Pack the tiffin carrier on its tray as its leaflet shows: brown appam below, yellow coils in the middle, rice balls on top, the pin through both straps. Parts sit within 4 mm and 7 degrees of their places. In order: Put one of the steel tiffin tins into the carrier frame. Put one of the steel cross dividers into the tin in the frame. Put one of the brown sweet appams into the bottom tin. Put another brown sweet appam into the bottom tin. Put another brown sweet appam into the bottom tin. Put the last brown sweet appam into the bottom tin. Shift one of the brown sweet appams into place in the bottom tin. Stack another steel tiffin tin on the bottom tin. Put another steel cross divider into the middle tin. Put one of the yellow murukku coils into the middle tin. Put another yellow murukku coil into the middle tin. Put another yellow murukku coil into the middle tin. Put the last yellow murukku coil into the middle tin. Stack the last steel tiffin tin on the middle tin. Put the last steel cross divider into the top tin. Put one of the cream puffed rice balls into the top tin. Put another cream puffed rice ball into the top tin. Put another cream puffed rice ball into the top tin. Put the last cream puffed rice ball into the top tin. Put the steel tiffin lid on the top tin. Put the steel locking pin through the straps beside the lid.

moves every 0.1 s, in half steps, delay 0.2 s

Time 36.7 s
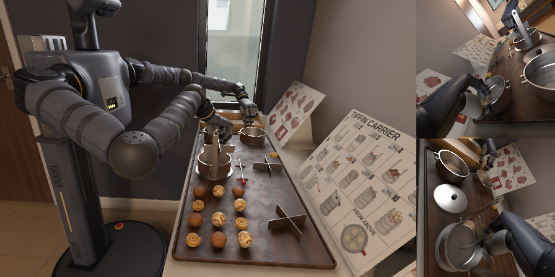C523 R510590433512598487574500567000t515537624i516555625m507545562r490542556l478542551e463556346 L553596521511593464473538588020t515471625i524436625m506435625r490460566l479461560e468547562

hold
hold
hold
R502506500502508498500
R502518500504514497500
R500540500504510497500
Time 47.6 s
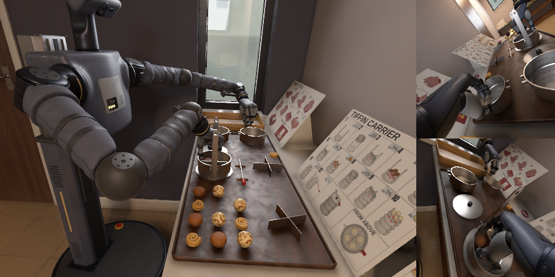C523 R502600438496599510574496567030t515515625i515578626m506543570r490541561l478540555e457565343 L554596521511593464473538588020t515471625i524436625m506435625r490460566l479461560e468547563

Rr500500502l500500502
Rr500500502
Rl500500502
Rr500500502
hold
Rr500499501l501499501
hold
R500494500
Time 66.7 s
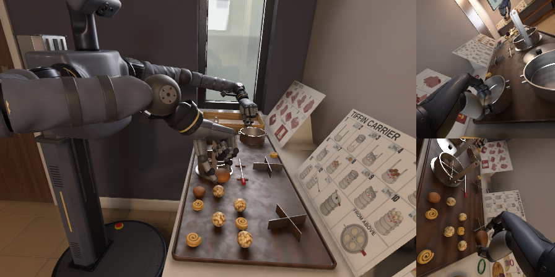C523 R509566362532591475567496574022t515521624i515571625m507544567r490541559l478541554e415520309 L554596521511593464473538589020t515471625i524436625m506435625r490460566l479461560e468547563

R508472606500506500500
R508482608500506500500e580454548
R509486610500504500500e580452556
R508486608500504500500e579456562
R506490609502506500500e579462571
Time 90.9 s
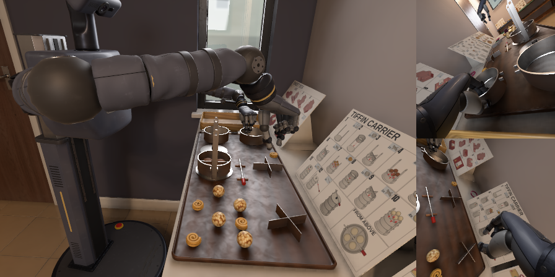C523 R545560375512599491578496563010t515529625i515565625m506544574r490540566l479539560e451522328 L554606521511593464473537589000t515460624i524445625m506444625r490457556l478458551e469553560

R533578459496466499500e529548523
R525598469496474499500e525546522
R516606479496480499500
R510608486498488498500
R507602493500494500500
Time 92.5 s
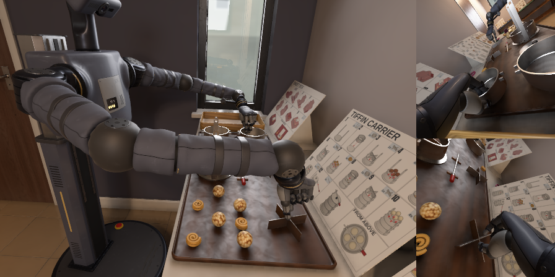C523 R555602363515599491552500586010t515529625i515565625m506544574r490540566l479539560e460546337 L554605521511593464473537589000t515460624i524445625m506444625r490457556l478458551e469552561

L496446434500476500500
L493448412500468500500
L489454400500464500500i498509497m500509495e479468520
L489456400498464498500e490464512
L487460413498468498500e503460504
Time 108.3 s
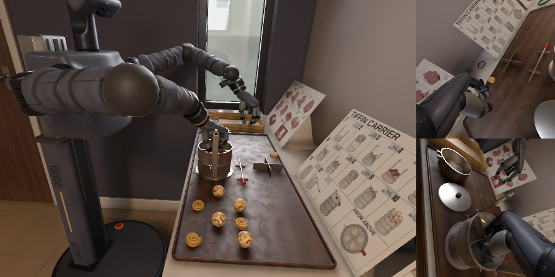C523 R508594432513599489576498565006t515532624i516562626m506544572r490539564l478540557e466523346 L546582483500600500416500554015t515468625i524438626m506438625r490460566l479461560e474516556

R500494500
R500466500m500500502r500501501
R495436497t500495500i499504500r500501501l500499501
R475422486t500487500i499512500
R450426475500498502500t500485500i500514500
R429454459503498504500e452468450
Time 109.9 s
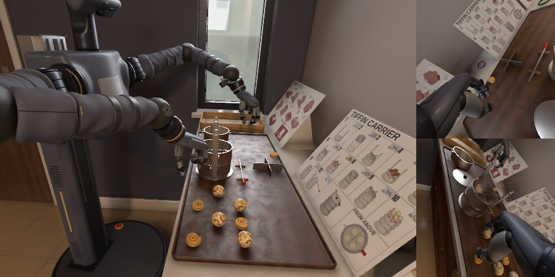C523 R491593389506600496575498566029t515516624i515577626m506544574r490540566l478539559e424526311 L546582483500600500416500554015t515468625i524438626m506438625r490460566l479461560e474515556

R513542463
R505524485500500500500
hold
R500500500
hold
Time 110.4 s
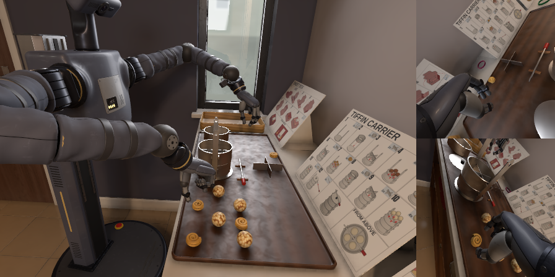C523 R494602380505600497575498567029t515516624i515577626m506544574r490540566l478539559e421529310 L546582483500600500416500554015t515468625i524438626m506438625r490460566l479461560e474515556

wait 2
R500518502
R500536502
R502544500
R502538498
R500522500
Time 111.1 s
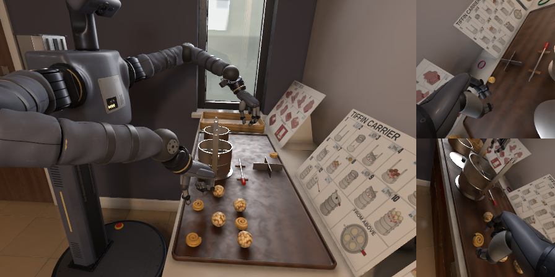C523 R494607380505600497574498567029t515516624i515577626m506544574r490540566l478539559e423531311 L546582483500600500416500554015t515468625i524438626m506438625r490460566l479461560e474515556

hold
hold
Rt500505500i500495500
hold
Rt500505500i500494500
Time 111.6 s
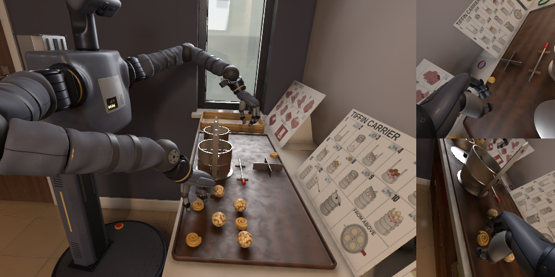C523 R494611380505600497574498567028t515517624i515576626m506544574r490540566l478539559e424533311 L546582483500600500416500554015t515468625i524438626m506438625r490460566l479461560e474515556

Rt500504500i500494500
Rt500504500i500494500
Rt500503500i500496499m500500499r500500499
Rt500505499i500494498m500500497r500500497l501501498
hold
Rt500508499i500493499m500500497r500500497l501500497
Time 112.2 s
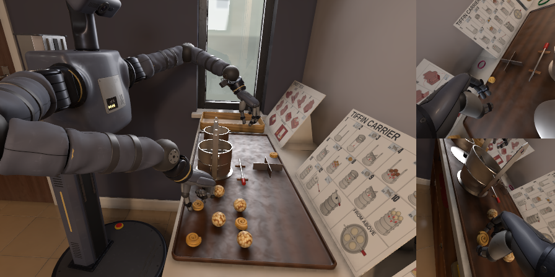C523 R494611380505600497575498567021t515521625i515570625m506544573r490540565l479539559e424532311 L546582483500600500416500554015t515468625i524438626m506438625r490460566l479461560e474515556

Rm500500497r500500497l500500498
hold
R500498500m500500497r500501498l500501498
R500484500
R500466502
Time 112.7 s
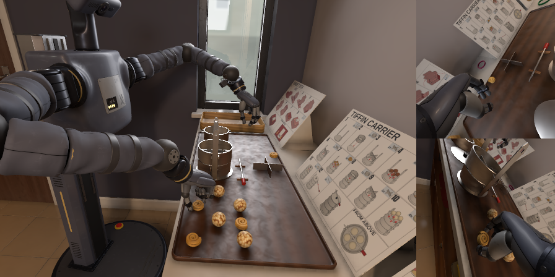C523 R494610380505600497575498567020t515522625i514571626m506544568r490540561l479540555e424532311 L546582483500600500416500554015t515468625i524438626m506438625r490460566l479461560e474515556

R498442511t500507499i501492499m500500499r499501498l500500499e494472499
R496422523e498462502
R492416544
R490420563
R486428578
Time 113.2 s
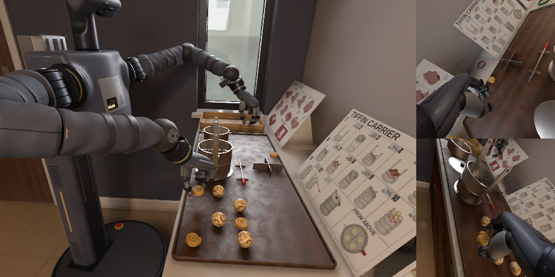C523 R493595385505600497575498567021t515522625i514570626m506544566r490542559l478540554e423526311 L546582483500600500416500554015t515468625i524438626m506438625r490460566l479461560e474515556

R487432584
R490436587
R496438588e566452548
R509440588e568446558
R522442585e567450565
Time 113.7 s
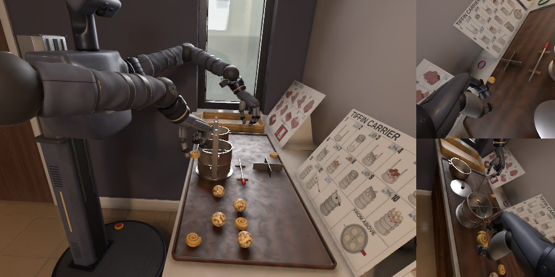C523 R491576407505600497575498567021t515522625i514570626m506544566r490542559l478540553e437515320 L546582483500600500416500554015t515468625i524438626m506438625r490460566l479461560e474515556

R545452577e563462565
R569466562
R585498539
R585532518
R562568504e535538524
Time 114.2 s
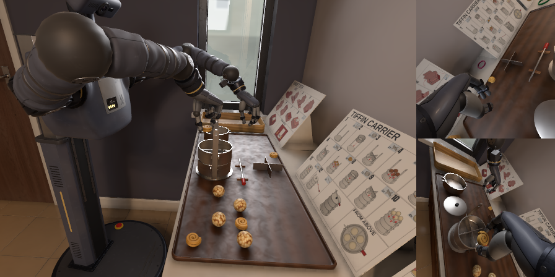C523 R505566426504600497575499567021t515522625i514570626m506544566r490542559l478540553e454507336 L546582483500600500416500554015t515468625i524438626m506438625r490460566l479461560e474515556

R535588500e527544515
R514580497e517542505
R504560499e510532500
R500540500
R500528500
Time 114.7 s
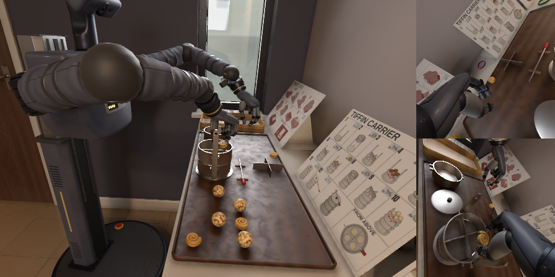C523 R514585426505600497574498567021t515522625i514570626m506544566r490542559l478540553e461517340 L546582483500600500416500554015t515468625i524438626m506438625r490460566l479461560e474515556

hold
R500504498
R498500498
hold
hold
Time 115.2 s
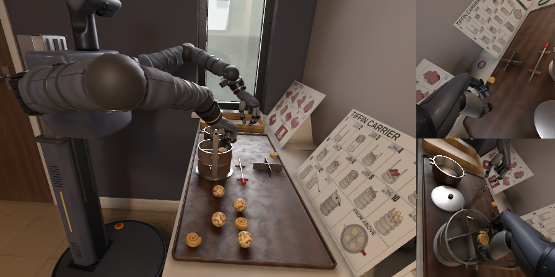C523 R514588426505600497574498567021t515522625i514570626m506544566r490542559l478540553e461519340 L546582483500600500416500554015t515468625i524438626m506438625r490460566l479461560e474515556

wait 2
R500498500t499505499i501494499
Rt500502500i501498500
Rt500499500i500501500
Rt501498500i500502500
Rt501497500i500503500
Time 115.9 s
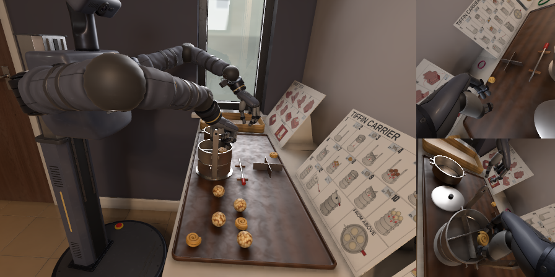C523 R514588426505600497575498567022t514520625i515571626m506544566r490542559l478540553e461519340 L546582483500600500416500554015t515468625i524438626m506438625r490460566l479461560e474515556

Rt500496500i500504500
Rt500498500i500505500m500500503r500499503l500499502
Ri500502499m500499505r500499505l500499504
Rm500500506
Rt500501500m500500504r500500504l501500503
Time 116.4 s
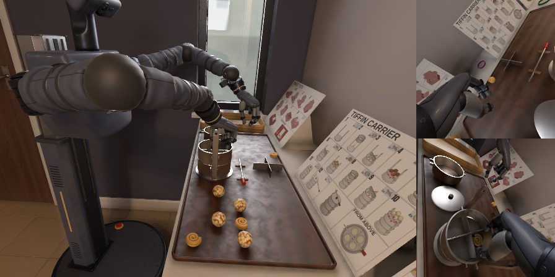C523 R514588426505600497575498567028t515517625i515577626m506544569r490541562l478539556e461519340 L546582483500600500416500554015t515468625i524438626m506438625r490460566l479461560e474515556

Rm500500503r500500502
Rr500500502l501500502
hold
hold
R500468500
R500434500t500499499i500501500
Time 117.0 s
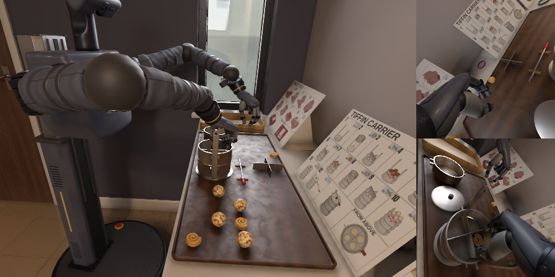C523 R514588426505600497575498567027t515518625i515576625m506543574r490541566l479539560e461519340 L546582483500600500416500554015t515468625i524438626m506438625r490460566l479461560e474515556

R500408500
R500398498t500499500e482448499
R502396487e474448493
R505402471502500502500e470464483
R509424441505500505500e462490462
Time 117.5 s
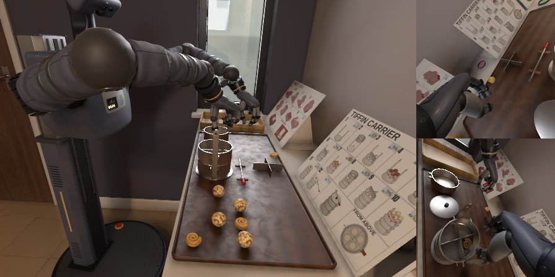C523 R514565425505600497575498567028t515517624i515577625m506543574r490541566l479539560e457508339 L546582483500600500416500554015t515468625i524438626m506438625r490460566l479461560e474515556

R514448414505500507500e458510451
R517472397507500507500e457524447
R518486393507500507500e458532449
R518494393507500507500e461532457
R518500393507498507500e465530464
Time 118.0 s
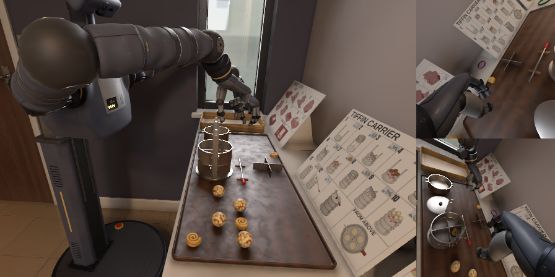C523 R518552403500600503575498566028t515517625i515577625m506543574r490541566l479539560e446510327 L546582483500600500416500554015t515468625i524438626m506438625r490460566l479461560e474515556

R519514395507498507500
R517528397505500507500
R515550408505500507500
R513568420505500505500
R510584437503500504500e487542486
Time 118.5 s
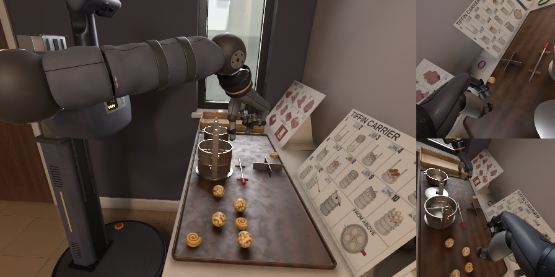C523 R522558376493599510574498567028t515517625i515577625m506543574r490541566l479539560e438520319 L546582483500600500416500554015t515468625i524438626m506438625r490460566l479461560e474515556

R507594452502500502500e494540491
R506602466502500502500e497538494
R503604475
R503604483
R502598489500500500500
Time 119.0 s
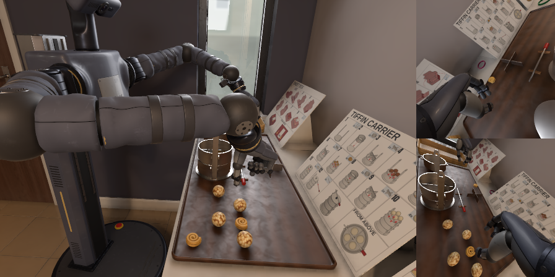C523 R524583364491599513574498567028t515517625i515577625m506543574r490541566l479539560e437531317 L546582483500600500416500554015t515468625i524438626m506438625r490460566l479461560e474515556

R501578496
R500556498
R498528500e502506502
hold
R500498502
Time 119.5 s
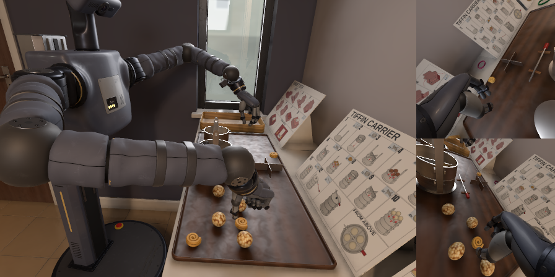C523 R524602362491599513574498567028t515517625i515577625m506543574r490541566l479539560e438540317 L546582483500600500416500554015t515468625i524438626m506438625r490460566l479461560e474515556

hold
hold
hold
R500520500
R502538500
R502544500
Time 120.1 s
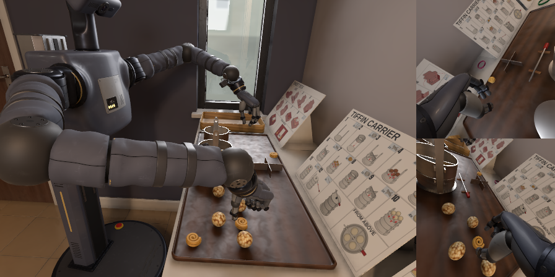C523 R524602363491599513574498567028t515517625i515577625m506543574r490541566l479539560e438540318 L546582483500600500416500554015t515468625i524438626m506438625r490460566l479461560e474515556

R502536502
R500522500
hold
R500500500
Rt500505500i500496500
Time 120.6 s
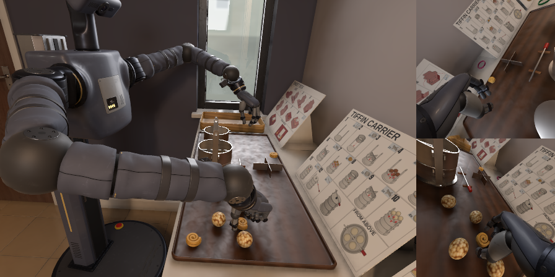C523 R525611363491599513574498567028t515517625i515577625m506543574r490541566l479539560e439544319 L546582483500600500416500554015t515468625i524438626m506438625r490460566l479461560e474515556

Ri500495500
Rt500505500
Rt500505500i500496500
Ri500496500
Rt500503499m500500499
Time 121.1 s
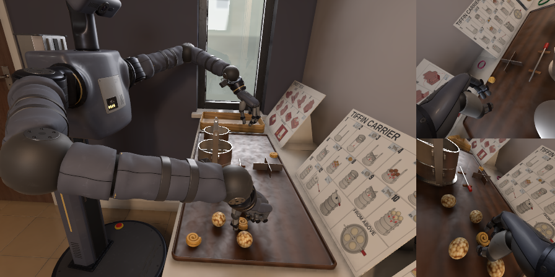C523 R525611363491599513574498567021t515522625i515573625m506543574r490541566l479539560e439544319 L546582483500600500416500554015t515468625i524438626m506438625r490460566l479461560e474515556

Rt501505499i501495499m500500497r500500497l500500497
Rm500500497
Rt500506499i500493499m500500497r500500497
Ri500493499m500500497r500500497l501500498
Rm500500497l501501498
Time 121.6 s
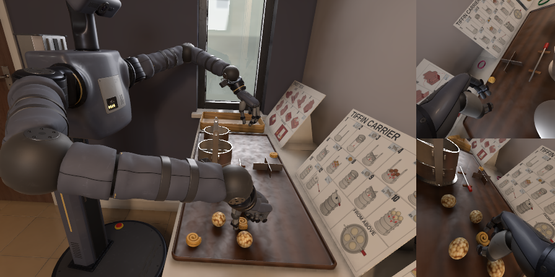C523 R525611363491599513574498567020t515522624i515572625m506543571r490540563l479539557e439544319 L546582483500600500416500554015t515468625i524438626m506438625r490460566l479461560e474515556

R500496500
R500484500t500507499i501494499m500501498r500501498l500501498
R501468504
R508454521e509474502
R518444539e520470510
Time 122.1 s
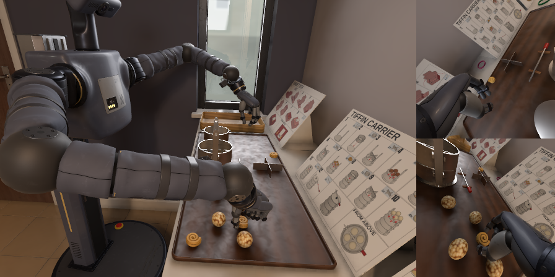C523 R525608363491599513574498567020t515523624i515572625m506544567r490541560l479541554e439542318 L546582483500600500416500554015t515468625i524438626m506438625r490460566l479461560e474515556

R529446566e539472523
R534456583e547476532
R534460591e548476536
R530458592e548476540
R522458594e544474540
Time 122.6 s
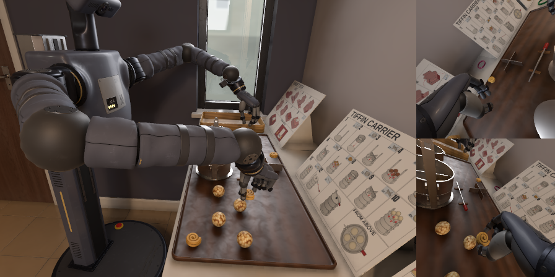C523 R532595381491599513574498567020t515523625i515572625m506544567r490541559l479541554e449535325 L546582483500600500416500554015t515468625i524438626m506438625r490460566l479461560e474515556

R514456593e538466540
R501454593
R489454594
R474452590
R461454585
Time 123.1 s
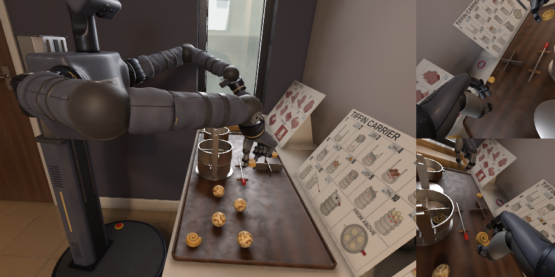C523 R534583406491599512574498567020t515523625i515572625m506544567r490541559l479541554e458527335 L546582483500600500416500554015t515468625i524438626m506438625r490460566l479461560e474516556

R448454579e505450517
R439458573e501448514
R429460566e493450507
R422470560e491456508
R419490554e494462509
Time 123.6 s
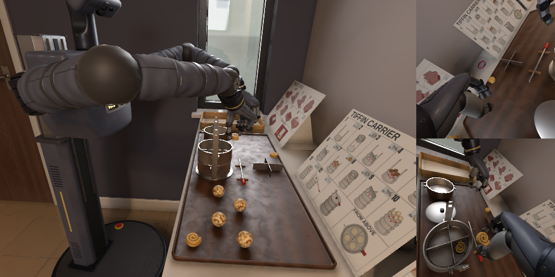C523 R520571427491599513574498567020t515523625i515572625m506544567r490541559l479541554e459514340 L546582483500600500416500554015t515468625i524438626m506438625r490460566l479461560e474515556

R422516551e501474514
R442550539e511498516
R466574525e519524515
R485572509e518532511
R496556501e513528506
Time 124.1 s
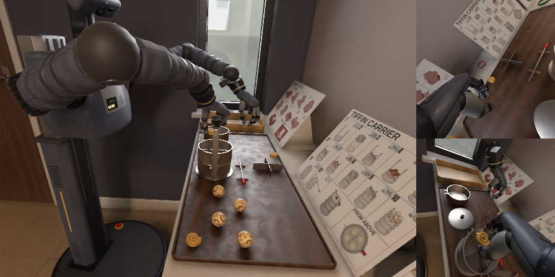C523 R503579438491599512574498567020t515523625i515572625m506544567r490541559l479541554e461510343 L546582483500600500416500554015t515468625i524438626m506438625r490460566l479461560e474515556

R500536498e506516501
R498524500
R500512502
R500504500
hold
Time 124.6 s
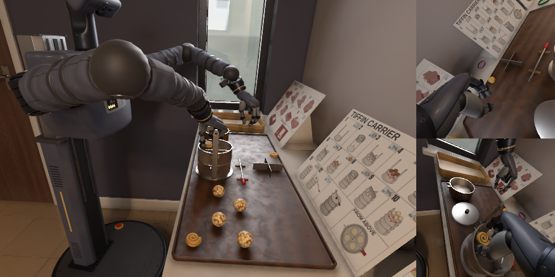C523 R502588439491599513574498567020t515523625i515572625m506544567r490541559l479541554e463515344 L546582483500600500416500554015t515468625i524438626m506438625r490460566l479461560e474515556

hold
hold
R502498498
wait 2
R500498500t500505499i500495499
Rt500502500i500498500
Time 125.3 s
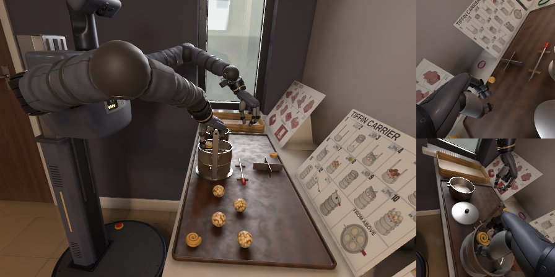C523 R503588438491599513574498567020t515523625i515572625m506544567r490541559l479541554e463515344 L546582483500600500416500554015t515468625i524438626m506438625r490460566l479461560e474515556

Rt500499500i500501500
Rt500498500i500502500
Rt500497500i500503500
Rt500497500i500503500
Rt500497500m500500502r500500502l500500502
Rm500499505r500500503l500500503
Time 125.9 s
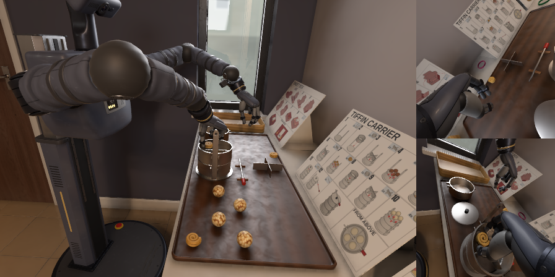C523 R503588438491599513574498567025t515520625i515575625m506544567r490541559l479541554e463515344 L546582483500600500416500554015t515468625i524438626m506438625r490460566l479461560e474515556

Rm500499505r500500503
Rm500500504
Rm500500503r500500502l500500502
Rr500500502
Rr500500502
